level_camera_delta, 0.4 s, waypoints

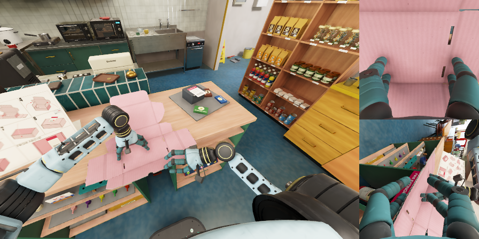R -40 475 216, -91 41 -4, -41 -91 -1, 28, tips 19 -23 131, 19 22 131, -19 23 131, -19 -31 132. L -224 510 303, 0 100 0, -92 0 -39, 112, tips 19 67 131, 19 -66 131, -19 -65 131, -19 66 131. Base. Head -20 45. Camera 1387, 0 71 71, 100 0 0

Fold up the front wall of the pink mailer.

R488476528501500500501t500500500i500500500m500500500r500517497 L500508499500500500490t500495502i500507502m500501500r500497501 B500500500
